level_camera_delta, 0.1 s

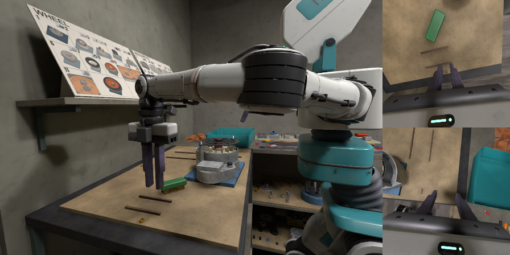R 320 89 1114, -35 92 14, 37 0 93, 60. L -108 204 477, -2 100 2, 91 3 -41, 23. Base. Camera 1153, 0 11 99, 100 3 0

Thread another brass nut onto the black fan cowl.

R500500500 L479519470499461498500 B500500500
